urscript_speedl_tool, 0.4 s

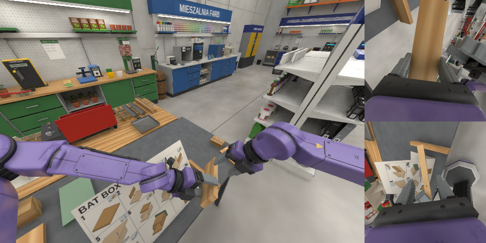R 155 396 270, -41 88 25, 79 48 -38, 55. L 87 440 217, 81 57 14, 56 -82 11, 69. Base. Head 0 35. Camera 671, 0 58 82, 100 0 0

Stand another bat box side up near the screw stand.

speedl(in_tool([0.001, 0.000, 0.028, 0.00, 0.00, 0.00]), a=5) # right
rq_move(105) # right
speedl(in_tool([0.000, 0.000, 0.000, 0.00, 0.00, 0.00]), a=5) # left
rq_move(94) # left
set_base([0.000, 0.000, 0.000])
set_head([0.00, 0.00])
